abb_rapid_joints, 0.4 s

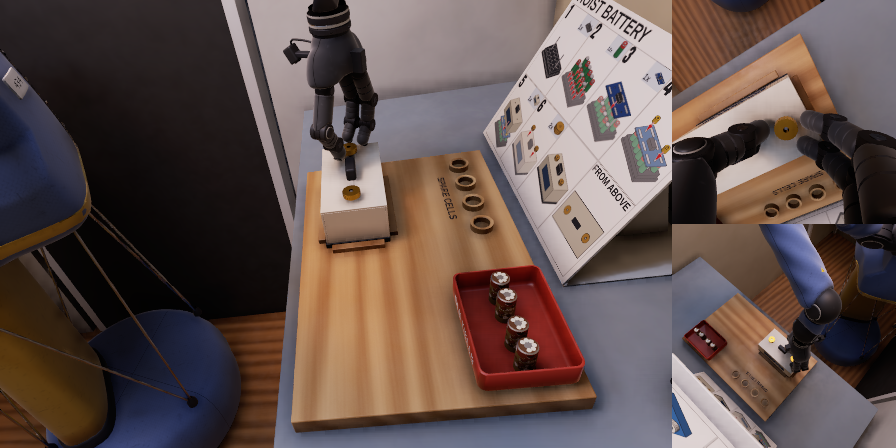R joints -30 124 30 124 -69 21 118, 592 -435 128, 0 0 -100, 89 46 0, 30, tips 0 -27 176, 15 26 178, -15 25 178. Torso joints 538. Base. Camera 286 -1038 515, 30 71 -64, 86 -50 -15
MoveAbsJ [-30.2,124.4,30.0,124.4,-69.0,20.9,118.2], vmax, fine, tool0;
g_MoveTo 30.0;
Set_thumb [0.0,-26.8,176.0];
Set_index [15.2,26.1,177.7];
Set_middle [-15.2,25.4,177.8];
Set_torso [537.8];
Set_base [0.0,0.0,0.0];

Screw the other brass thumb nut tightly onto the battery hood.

MoveAbsJ [-29.1,125.5,27.9,124.2,-67.3,21.3,74.5], vmax, fine, tool0;
Set_thumb [0.0,-27.2,176.8];
Set_index [15.2,25.8,177.7];
Set_middle [-15.2,24.9,177.7];
Set_torso [539.6];
